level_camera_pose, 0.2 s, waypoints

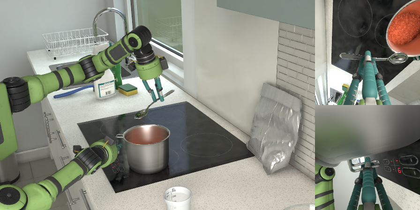R -179 647 1269, 25 28 93, 42 83 -36, 12. L -26 515 1366, 22 97 12, -31 19 -93, 17. Camera 710, -2 37 93, 100 6 0
R455662567525528593542583464012 L494629592522597512469519407017

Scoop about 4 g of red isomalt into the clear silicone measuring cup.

R455662567525527593542583464000 L496623575542588521462538415000
